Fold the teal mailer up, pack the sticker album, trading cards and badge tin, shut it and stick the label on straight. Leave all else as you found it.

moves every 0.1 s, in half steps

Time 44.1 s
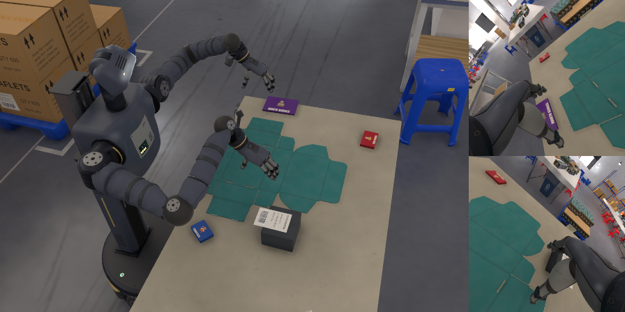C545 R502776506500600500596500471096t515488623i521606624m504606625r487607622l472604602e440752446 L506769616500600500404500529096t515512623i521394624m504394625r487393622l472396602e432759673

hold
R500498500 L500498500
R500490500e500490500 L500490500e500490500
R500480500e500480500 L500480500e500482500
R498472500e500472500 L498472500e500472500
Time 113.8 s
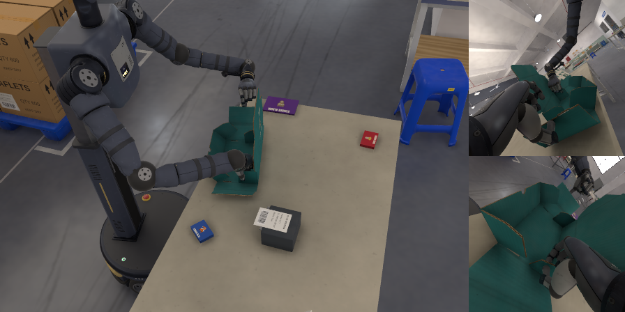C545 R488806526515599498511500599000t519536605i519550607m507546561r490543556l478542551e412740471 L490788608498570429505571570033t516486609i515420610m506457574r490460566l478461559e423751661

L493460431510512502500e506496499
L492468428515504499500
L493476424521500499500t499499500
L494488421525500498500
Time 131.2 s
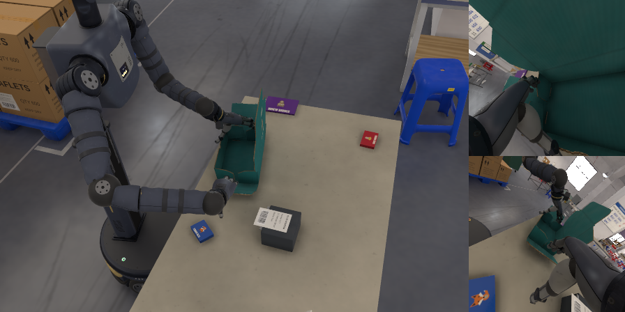C545 R469789482507597525514475596096t515488623i521606624m504606625r488607622l472604602e391728449 L481800575503600500408503462096t514536606i519369606m504371609r487377611l471381590e408764629

R487526423517502506500
R496542464509500504500
R505554505t500510501i500492501m500495500r500496500l500497502
R512544538500498502500i500491501m500488500r500488500l500491505e514518518
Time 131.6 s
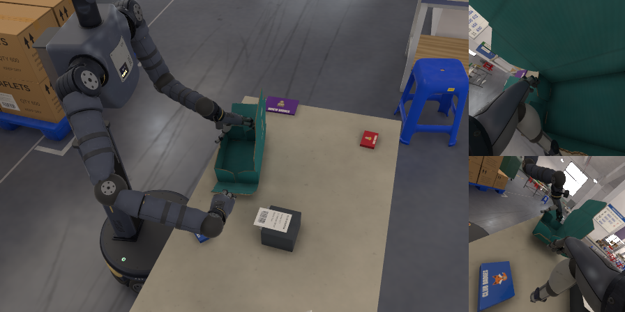C545 R467798477505595531515468594094t515493624i521601625m504604625r488604622l472603603e394732452 L481800575503600500408503462096t514536606i519369606m504371609r487377611l471381590e408764629

R513524552502500500500t500509501i500492501e506512512
R515502561504500501500i500495500m500494500r500496500l500496502e498508508
R515490569506500499500t500507501m500500501r500494500l501495502
R516482571511500498500t501519501i500491501m500497500
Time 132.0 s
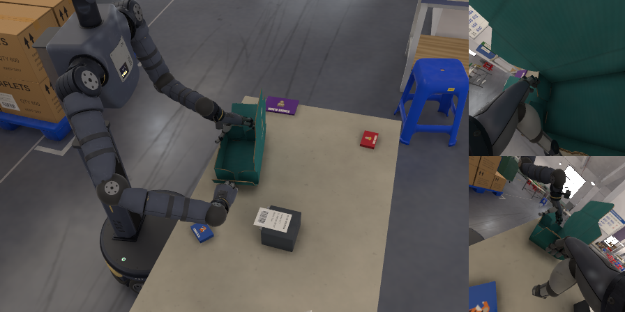C545 R470797491506594535515465592078t515501625i521594625m504596626r488594622l472595607e395734454 L481800575503600500408503462096t514536606i519369606m504371609r487377611l471381590e408765629

R516478571517500498500t501524500i500489501m500495500r500494500
R517478570521500499500t502530496i500484500m500491499r500497500l500497501
R515482569521500497500t502531492i500481498m500488499r500494500l500494501
R515484569521500497500t499487500i500501499m500494500
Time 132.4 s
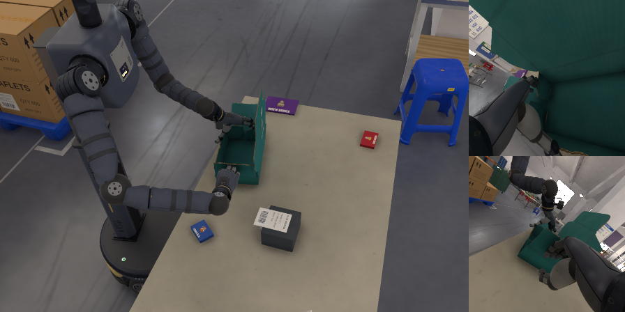C545 R472792504508588547514453587034t517532622i521577626m504586625r488589622l473590609e395738458 L481800575503600500408503462096t514536606i519369606m504371609r487377611l471381590e408765629

R516486565521500497500m500497501e507518522
R513492542515500499500m500501501
R507500514
Rm500502500
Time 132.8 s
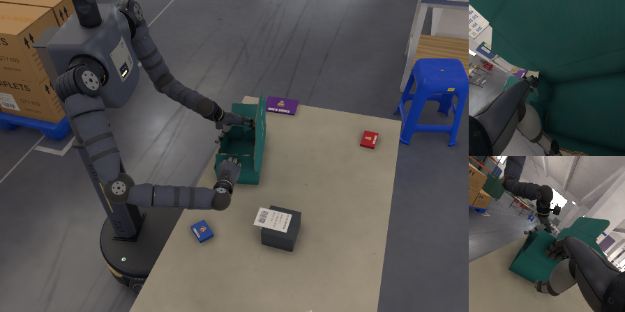C545 R473790514509583555513444582058t515510624i521584625m504582625r488585622l473587609e396741461 L481800575503600500408503462096t514536606i519369606m504371609r487377611l471381590e408764629

hold
R504502501498500502500m500503500
R505502505485500503500
R506500512470500505500
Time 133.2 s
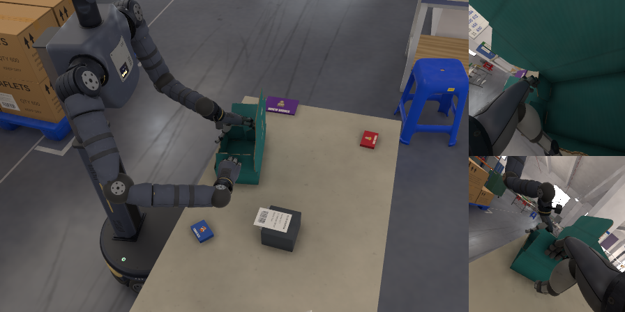C545 R473790514508587549514450586060t515509624i521584625m504585625r488585622l473587609e396740460 L481800575503600500408503462096t514536606i519369606m504371609r487377611l471381590e408764629

R505500513464500506500
R505500513470500505500t500505500i500496500m500496500r500496500l500495500
R508508520494502501500i500495500m500495500r500495500
R510516529517502498500t500501500i500499500m501500500r500495500
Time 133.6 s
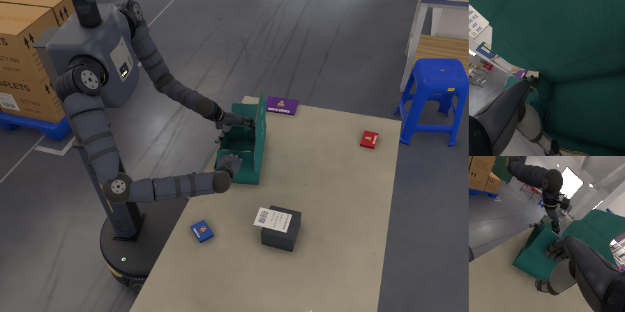C545 R474790517507592538515462591052t515513624i521580625m504580625r488582622l473582609e397737458 L481800575503600500408503462096t514536606i519369606m504371609r487377611l471381590e408764629

R509522533532500495500t500509499i500495500m500498500
R510524535536500494500t501518497i500491499m500496499
R510524537536500496500t501522496i500491499m500494499
R509526539531500497500t500497501i500502501m500501501r500497500l500498500
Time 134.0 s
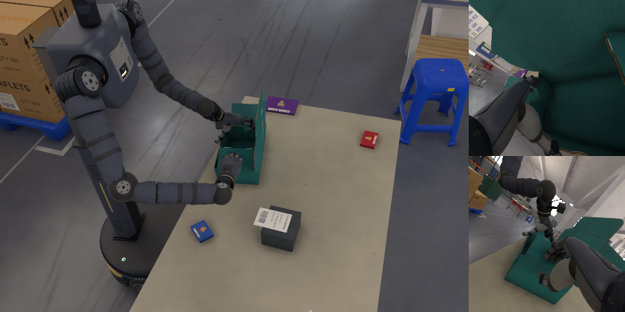C545 R475793525510579560513439578026t516531622i521568623m504575624r488580622l473582609e398745466 L481800575503600500408503462096t514536607i519369606m504371609r487377611l471381590e408764629

R509528533i500508502m500501501
R508528528498498500500i500512502r500498500e511506513
R508526518481498502500i500507501
R506526512468500505500t500498500i500502500
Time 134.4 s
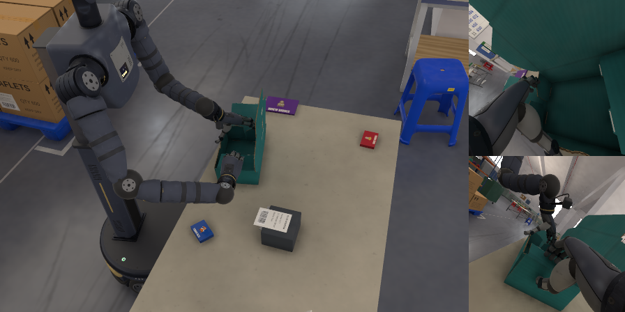C545 R476798529510581557513442580047t515517624i521580626m504578625r488577622l473580609e400747470 L481800575503600500408503461096t514536607i519369606m504371609r487377611l471381590e408765629

R506526512463500508500i500498500
R505526513461500508500m500499501
R506524510462500506500
R505524505464500506500t500507499i500497499r500496500l500495500
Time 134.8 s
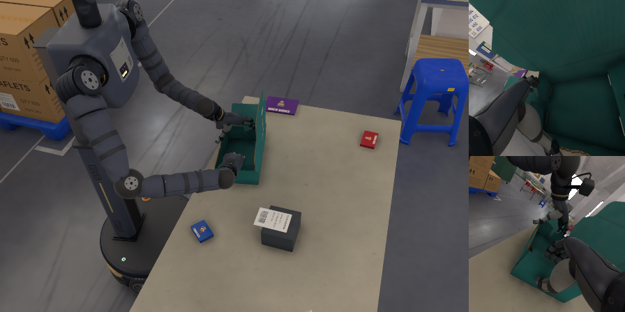C545 R476802531506594533515466593047t515516624i521578626m504578626r488577622l473580609e402743467 L481800575503600500408503461096t514535607i519369606m503371609r487377611l471381590e408765629

R505524503464500506500t500508499i500496499m500498499
R506524499464500506500t500508499i500496499r500496500
R508520494468502507500i500496500m500497499l500498500
R507516489472500506500t500504500i500496500m500497500l500498500
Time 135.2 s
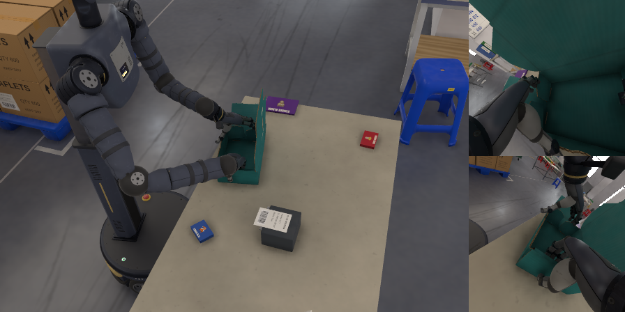C545 R476806530502599511516489598037t515523623i521575625m504576625r488574622l473575609e407740466 L481800575503600500408503461096t515535607i519369606m503371609r487377611l471381590e408765629

R506512491481500504500t500504499m500498500l500498500e517484498
R506508493491500502500t500504500i500496500m500498500r500498500l500497500
Rt500505499i500496500m500498500
Rt500505500i500495500m500497500l500498500
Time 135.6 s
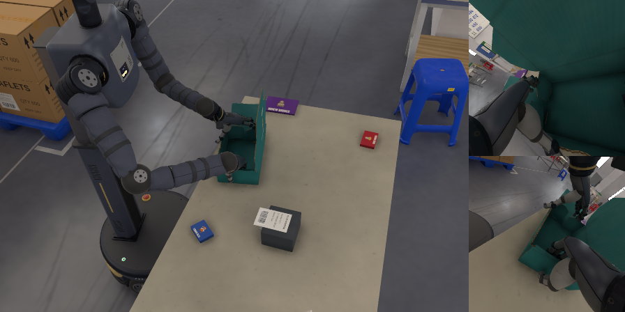C545 R476807528500600502516498599029t515529623i521572625m504573625r488572622l472572609e410738466 L481800575503600500408503461096t515535607i519369606m503371609r487377611l471381590e408765629

Rt500506499i500494499m500496500r500498499l500498500
Rt501506499i500494499l500497500 L504502499500500500500
Rt501507499i500493499m500496500r500498500l500497500
Rt501508498i500493499m500496499r500499500l500497500
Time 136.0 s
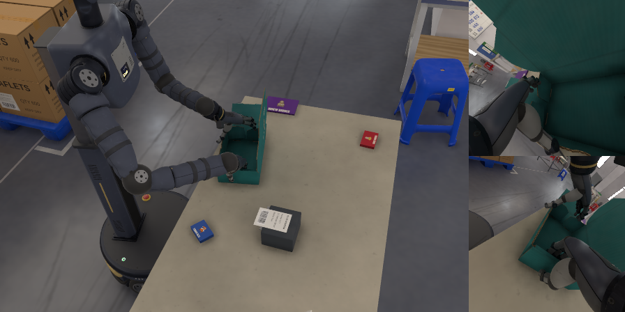C545 R476808528500600502516498599022t516532623i521569625m504570625r488570621l472569609e410738466 L482799575504600500408504461096t515534608i520372609m504371609r487377611l471381590e408765628

Rt501509498i499493499 L500508502m500501501l500500501
Rt501511497i499492498m500495499r500498500l500497500
Rt501512496i499491498
Rt501513496i500490498m500495499 Li500504503
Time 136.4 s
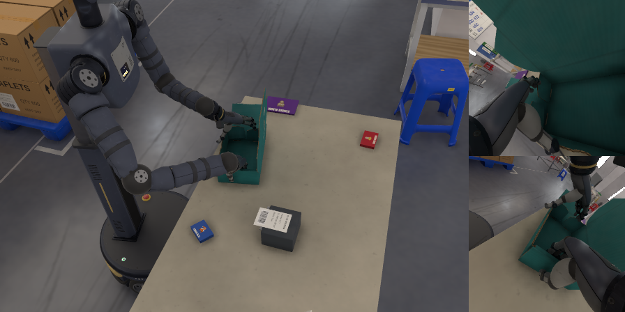C545 R476807528500600502516498599020t515533623i521568625m504568625r488569621l472565609e410738466 L482799575504600500408504461096t515534608i521372609m504372610r487377611l471382591e408765629

R500502502t502515495i500489497m500494498r500498500 L495520503501500506500
R496502501498500500500t502516494l500499500 L490534506500500508500
R496502499496500501500t502518494i499488497m500494498r500498499 L490538508502500509500
R498504498
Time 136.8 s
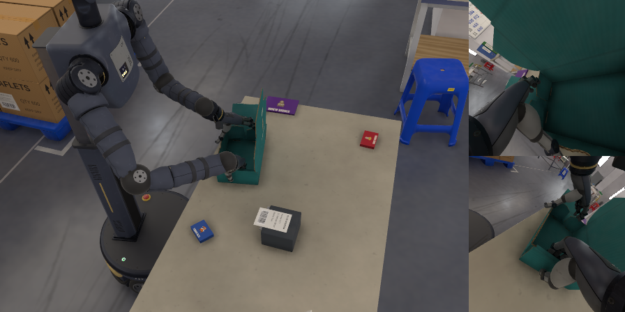C545 R476807527501600501516499599018t515534623i521567625m504567625r488567621l472565609e410737466 L481800575504600500408504461096t514535607i520370607m503369609r487377611l471382591e407765629

R502504498502498500500t503518493i500488497m500494498r500498499 L497534505500502508500
R503502497506498499500t503519492i500487496m500493498l500499500
R503502497510500500500t503520492i500486496r500499500
R502502498513500499500t503521492m501493498r500499500
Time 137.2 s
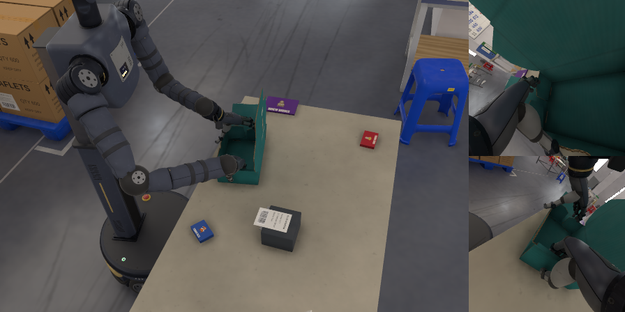C545 R476808527501600506516493599013t515537622i521564625m504565624r488566621l472564609e409738466 L481800575504600500408503462096t514535607i520369607m503369608r487377611l471382591e407765629

R502502498513500499500t503521492i500486496m501493498r500499500l500499500
R502502498513500499500t503522491i499486496m501493498r500498500l500498500
R502502502508500500500t503522490i499485495m500492498
R503500505504500501500t503523490i499485495r500498500l501498500
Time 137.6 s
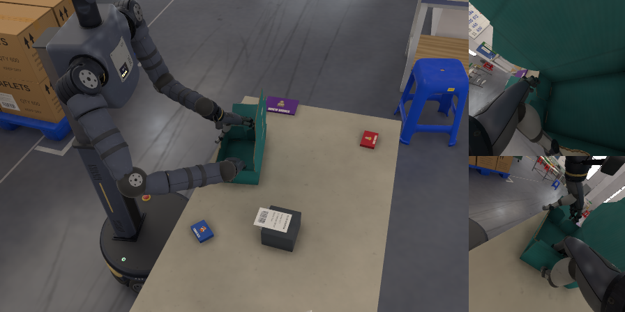C545 R475808526503599513516487598006t515540621i520560624m504561624r488564621l472563609e406739465 L481800575504600500408503462096t514535607i520369607m503369608r487377611l471382591e407765629

Rt504524489i500485495m500493498r500498500l501497500
Rt504524489i500486495r500498500
Rt505526487i500485494m500493497r500498500
R505504505503500513500t504524489i499486495m500494498r500498500l500497499
R507506506504500528500t504521490i499487495
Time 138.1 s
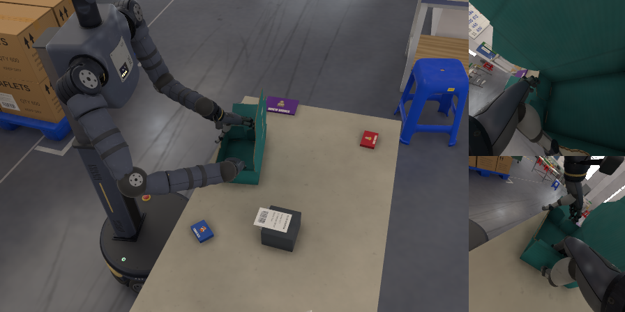C545 R475808526502599513516486598004t515541622i521559624m504560624r488562621l472562609e407739466 L481800575504600500408503462096t514535607i520369607m503369608r487377611l471382591e407765629

R507510506506500536500t504519492i499489496m501495499 Lt501495504r500496497l499496496
R507514506506500538500t504518493m501496499l499498500
R505518507505500530500t504517493i500490497m500497499
R501522506504500519500i500491497r500499500 Lt501494504i501509506m501504503
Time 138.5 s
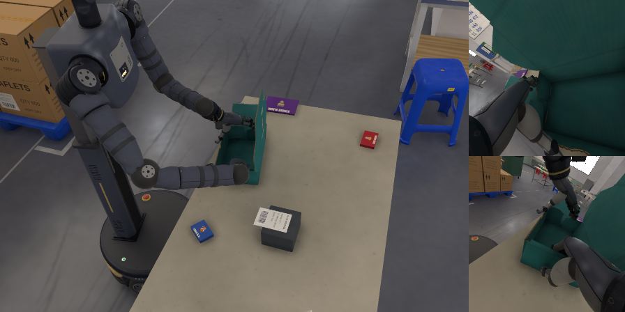C545 R476808526479596517519487597004t515540622i520559625m505559624r488561621l472561609e416739474 L481800575504600500408503462096t514535608i520369606m503369608r487373608l470379588e407765629

R499528506501500513500t503516494 L499532506
R499534506501500513500i500491496l501498500 Lt501495503i501509506r500505504l501503504
R497538505501502515500m500497499r500499500
R497542505501502515500
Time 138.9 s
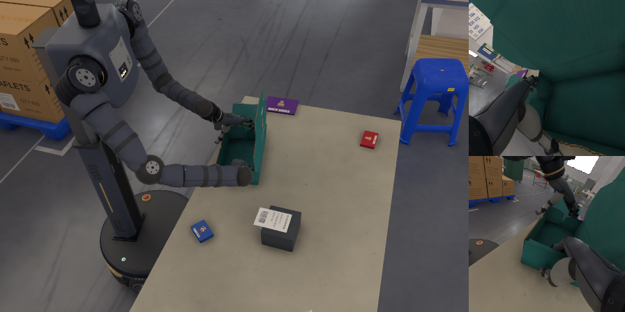C545 R476809526472594519519486597004t516539622i521558624m504559624r488560621l473560609e419739477 L480801575505600501408505462096t514534608i521367605m503370609r487376611l471381590e407765629

R495542505
R495542503
hold
hold
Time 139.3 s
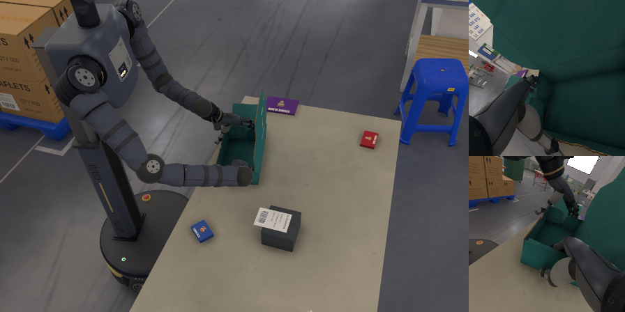C545 R476809527473594519519486597004t517539623i521557624m504558624r488560621l473559609e419739478 L480801575505600501408505462096t514533609i522367605m503370610r487378612l471382591e407765629

R495544503501502515500
R493548503502502517500
R493550505502504519500
R493552505499504520500
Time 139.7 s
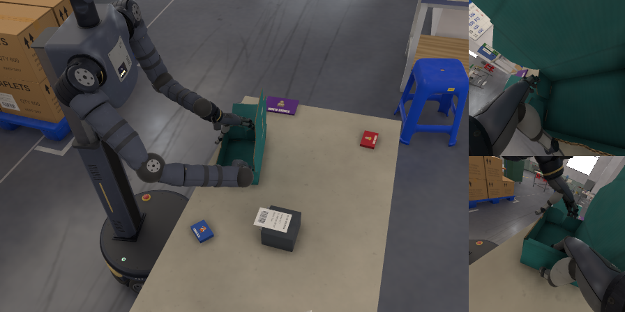C545 R476809527472594519519486597004t517538623i521557624m504558624r488560621l473559609e420739478 L480801575505600501408505462096t514532609i523366605m503371610r487378612l471382591e407765629

R493554503499502520500i499493498r500499500l500499500
hold
hold
Rr500499500l500499500
R491550502t500521491i500490497m501497499
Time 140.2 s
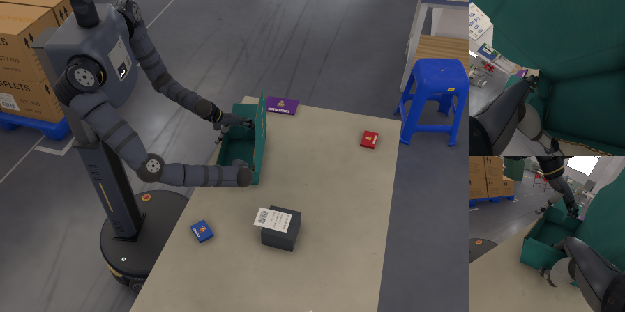C545 R476809527473594519518485597004t518538623i521557624m504558624r488559621l473559609e420739478 L480801575505600501408505462096t514532610i523366605m503371610r487378612l471382591e407765629

R491538502498504510500t502530485i499485494m501494498r500497499l500498499
R491524502495504495500t502531483i499485493
R493508505497502485500t502531484m500494497e467502464
R493496505497502477500
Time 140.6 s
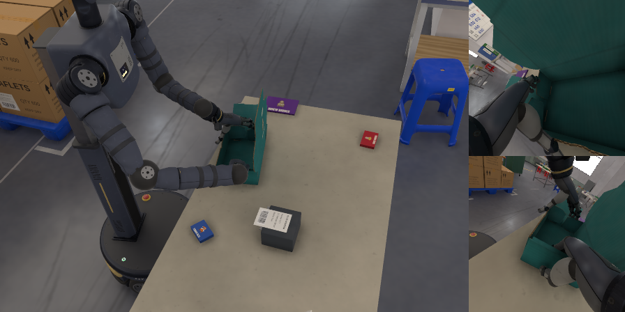C545 R475809527485598516517487598003t517540622i520558624m504559624r488559621l472559609e414739472 L481801575505600501408505462096t513532609i522366604m502371610r487378612l471382591e406765629

R497494505499502479500i500483493r500496499
R501494504498502481500m500492496
R502498502498502481500
R502498502500502484500
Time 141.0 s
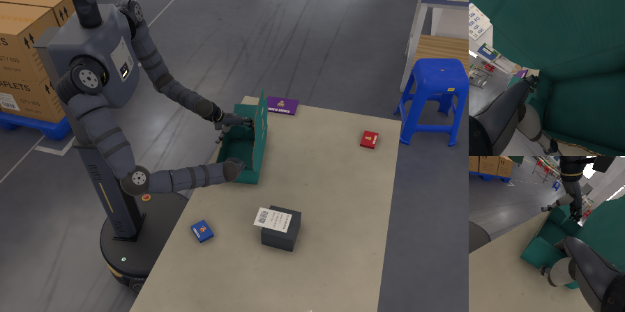C545 R475808527497599514516487598003t518540622i523558624m504559624r487559622l472559609e408739467 L481801575505600501408505462096t512532609i522366605m502371610r487378612l471382591e406765630

R503498503500500490500r501495498
hold
hold
R504500501500502498500
hold
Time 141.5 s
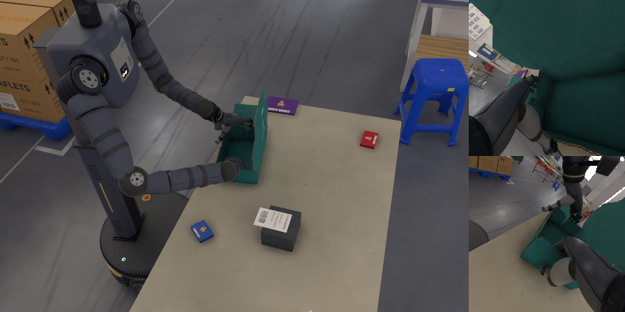C545 R475808527501599514515486598003t518540622i523558624m504559624r488558621l472559609e407739466 L481801575505600501407505462096t511532609i522366605m502371610r487378612l471382591e406765630

hold
R506504501503500515500t501526487i497485493m501494497l502498500
R508506500503500530500t501523489i497486494
R508506500506502534500t500521491i498487495m501495498r500496499
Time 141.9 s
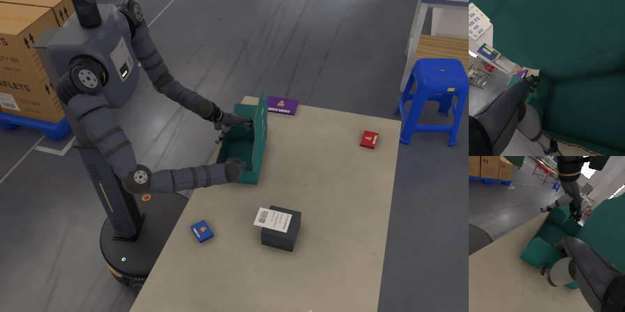C545 R475809527491598515516487598004t518540622i521558624m504558624r488558621l473559609e411739469 L481801575505600501407505462096t511532609i522366605m502371610r487378612l471382591e407765630

R508508502506502534500t501520491i499488496m500496498r500497499l500498499
R506510501504502526500t501519491i500489496r500498499 L499524504499498512500
R504516501501500515500t501519492i499490496m500497499l499499500
R502522500500500510500t502519492i500491496m500498499l498500500
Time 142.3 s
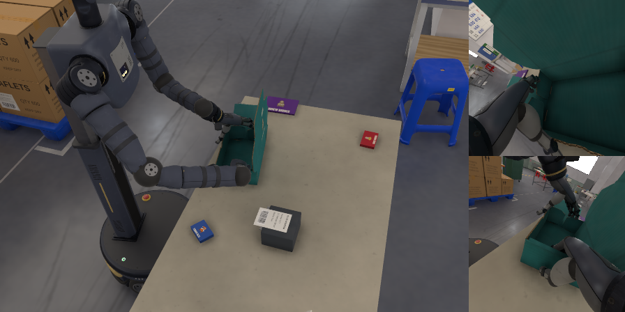C545 R475809527474595519519486597004t517539623i521558624m504558624r487558621l473558609e417739475 L481801575505600501408505462096t512532609i523366605m502371610r487378612l471382591e407765629

R500526500500502510500t501518492 L500524502
R500532500500502510500t500518493r500499500l500499500
R500538500501502513500t500517493i500492497
R500538500501502515500
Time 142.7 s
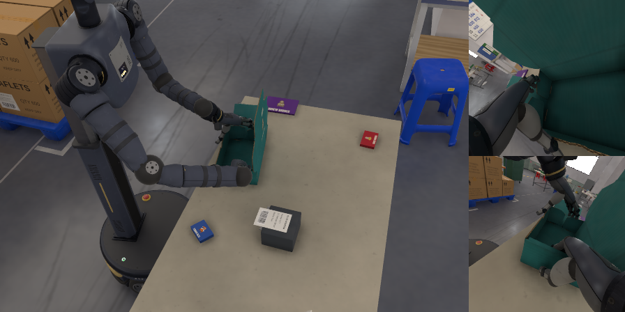C545 R475809527473594519519485597004t518538623i521557624m504558623r487558621l472558609e418739477 L480801575505600501408505462096t513531610i524365604m503371610r487378612l471382591e407765629

hold
hold
R498542500500502518500
R498544500
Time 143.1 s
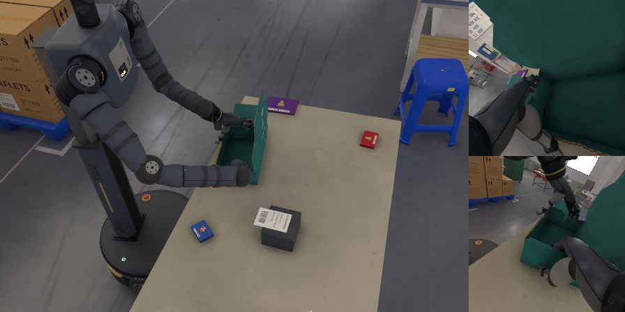C545 R475809527473594519519486597004t518538623i521557624m504558623r487558621l472558609e419739477 L480801575505600501408505462096t513531610i524365604m503371610r487378612l471382591e407765629

R498548500501502521500 Lt501500501i497512509
R498550500500502525500
hold
R496552499 Lt502497502i497514509m501503501r500501501l501501501
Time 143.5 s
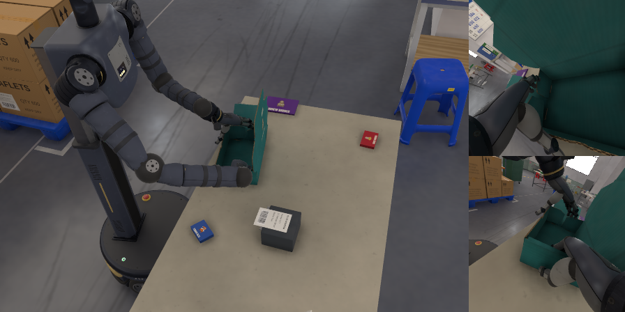C545 R476810527474594519520486597004t519539622i522558624m504558623r487558621l472559609e419739478 L480801576505600501408504462096t514531611i525365604m503371610r487378612l471382591e407765629

R515510499502498502500 L517510498500500502500i496513508r500495496l499496496
R514508501 L520510492502500502500t501497502m501502501
R515510499 L513512489i497510507r500498498l500499499
Rt499515494 Lt502499500r500504503l501504504
